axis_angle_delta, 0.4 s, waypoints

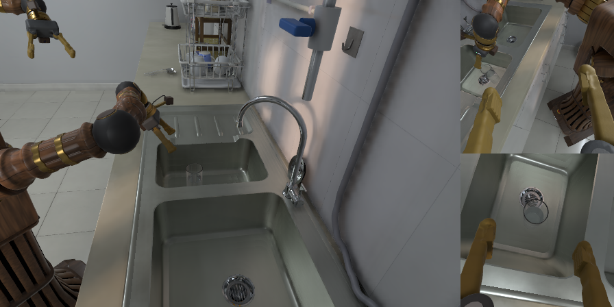R 533 -320 283, 40 -39 -83, -70 -71 -1, 100. L 398 51 526, -29 -80 -53, -96 27 12, 100. Camera -39 -919 799, 70 43 -57, 56 -83 7

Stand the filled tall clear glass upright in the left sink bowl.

right position: -1.0 0.9 3.5; rotation: -0.41 0.79 -0.46 0.4
left position: 0.0 0.0 0.0; rotation: -0.17 -0.67 0.72 0.1
